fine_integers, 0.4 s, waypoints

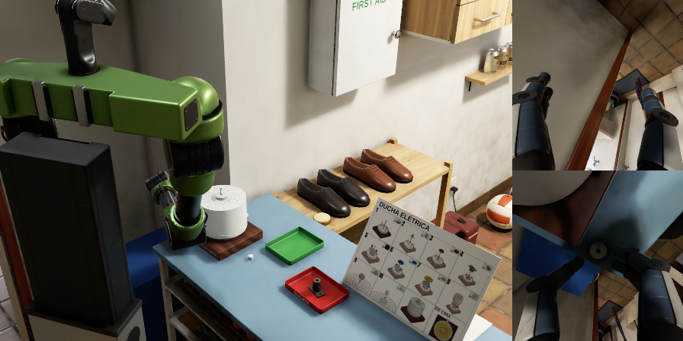R 549 109 914, 0 -5 -100, -99 -11 0, 38, tips 0 -28 145, 12 27 147, -12 27 147. L 532 686 1112, 33 34 -88, -94 6 -33, 126, tips 0 75 145, 12 -74 147, -12 -74 147. Base. Camera -994 -765 2129, 82 30 -49, 34 -94 -2
54920,10892,91442,23169,-20664,548,3793,0,-2781,14525,1151,2737,14670,-1151,2708,14677,53181,68627,111181,-18670,18699,99,12610,0,7518,14543,1152,-7410,14652,-1151,-7410,14652,0,0,0

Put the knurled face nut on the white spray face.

54898,10844,88244,23143,-20667,584,3796,0,-2772,14545,1151,2707,14626,-1152,2679,14633,53182,68613,111185,-18662,18695,110,12610,0,7519,14543,1152,-7410,14652,-1151,-7410,14652,0,-1,-1
